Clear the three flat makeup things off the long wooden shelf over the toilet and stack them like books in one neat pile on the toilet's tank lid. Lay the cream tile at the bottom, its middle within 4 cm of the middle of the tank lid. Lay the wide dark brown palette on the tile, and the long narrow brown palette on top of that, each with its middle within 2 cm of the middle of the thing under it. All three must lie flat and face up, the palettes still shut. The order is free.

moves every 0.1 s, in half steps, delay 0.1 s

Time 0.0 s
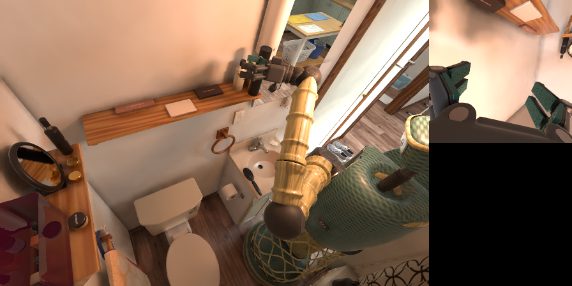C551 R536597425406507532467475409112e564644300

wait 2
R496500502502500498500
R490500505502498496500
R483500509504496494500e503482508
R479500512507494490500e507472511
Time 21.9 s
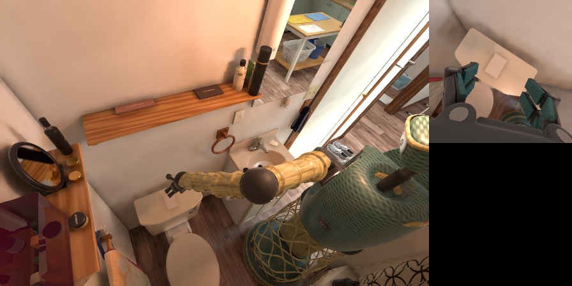C551 R468780387476594524572500570091e548637324

R527388490500480498500
R527392492500482498500e564416505
R527392492500482498500e566424501
R527390490500480498500e570426503
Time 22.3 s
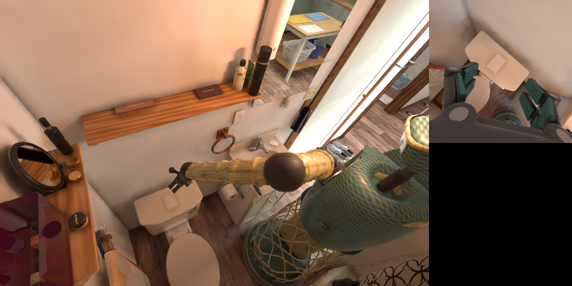C551 R474756385473594521561500580091e562617326

R527390490500480498500e574430506
R527390492500480498500e574436506
R525390494500480498500e576440506
R525390494500480500500e575442510
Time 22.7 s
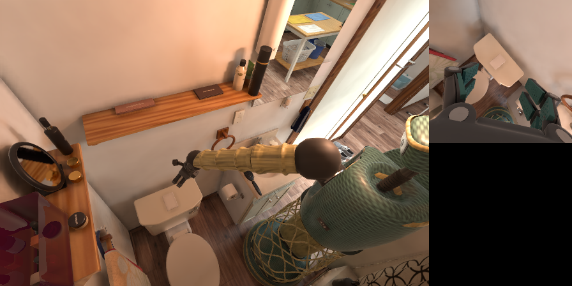C551 R480732382471594516548500588091e578601327

R525390494500480500500
R523388494500480498500
R522388496500478498500e575442542
R522388496500478498500e576442552
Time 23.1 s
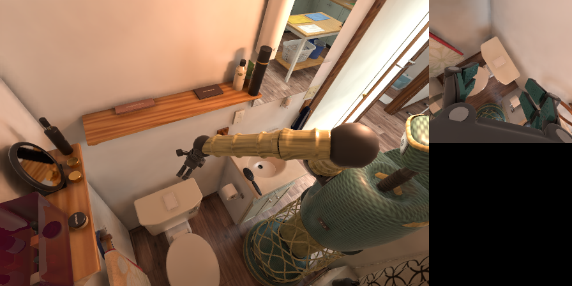C551 R486709381469594512534500594091e595589330

R522388500500478498500e573452542
R520388501500476498500e568462533
R520388501500476498500
R519388507500476500500e559468537
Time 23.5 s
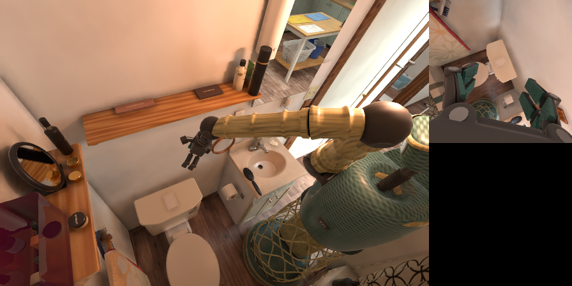C551 R491685380468595506517499599091e611578339

R519388515500474500500e552474534
R518390521500472498500e545476543
R516394529500472498500e540474561
R515400543500470498500e533474573
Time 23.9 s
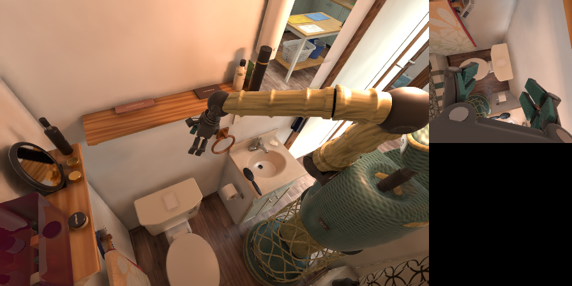C551 R495661383468595500497499600091e623572347

R515412563500470498500e519480564
R516428579500470498500e505488544
R515450591498474500500e489494535
R516470602500478500500e483496537
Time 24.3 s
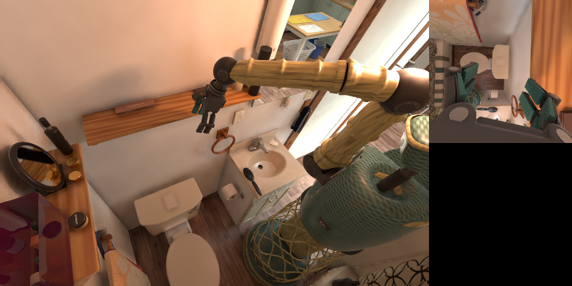C551 R499641396469595492474499597091e628568360

R518488608500482498500e479496541
R520498610500486498500e475498538
R520506604502490500500e467504516
R521512594502492500500e454512493
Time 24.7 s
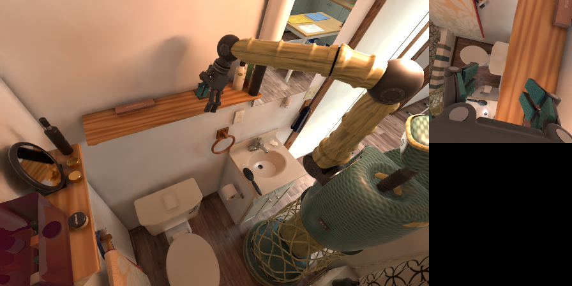C551 R503637419471595487460501592091e624567370

R520512578502494500500e449514484
R517512565502496498500e449516482
R516510551502498498500e455514483
R513508539500498500500e461514483
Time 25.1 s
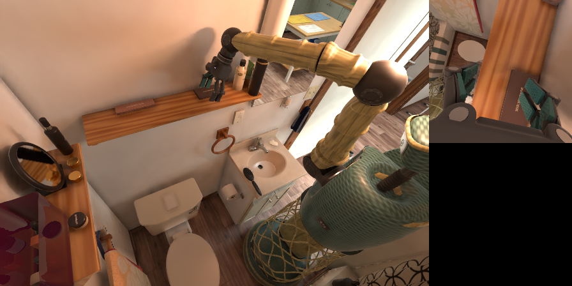C551 R507640437472595486455500590091e614569368

R508504523e469512484
R505502510e479510486
R502500504
hold
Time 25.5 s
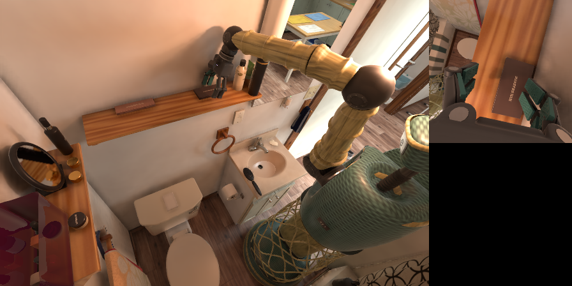C551 R509641443472595485455501589091e608572365

hold
hold
R501506484e486510471
R500512470502498500500e476518450
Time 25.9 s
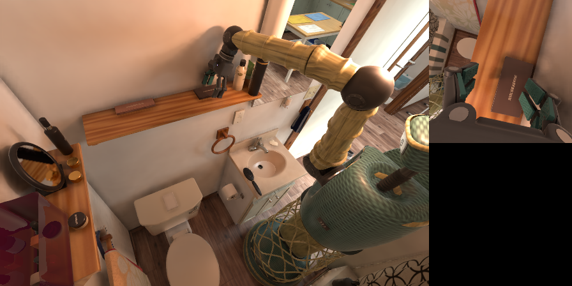C551 R509641444472595485455500589091e608572365

R498518470e483514461
R499520482e491506481
R504518496e496502496
R504516500e498502498
